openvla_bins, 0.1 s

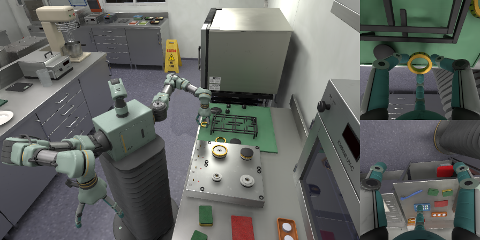R -284 318 813, 5 80 60, 73 -44 53, 142, tips 0 -82 147, 71 41 147, -71 41 147. L 179 28 1658, 5 80 60, 34 55 -76, 50, tips 0 33 146, 29 -17 146, -28 -16 146. Base. Camera 1080, -5 -80 -60

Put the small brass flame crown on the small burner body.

128 128 128 128 128 128 255 128 128 128 128 128 128 128 128 128 128 129 109 128 128 128 62 128 127 128 127 129 128 129 129 128 128 128 128
